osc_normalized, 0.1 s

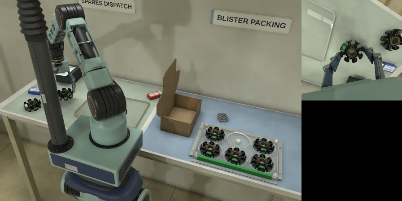R 379 468 76, 0 -1 -100, -65 76 -1, 86. Base. Camera -660 -422 897, 77 29 -56, 36 -93 1

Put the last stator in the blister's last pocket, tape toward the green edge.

[0.001, 0.001, 0.010, 0.000, 0.000, 0.000, -0.10, 0.000, 0.000, 0.000]
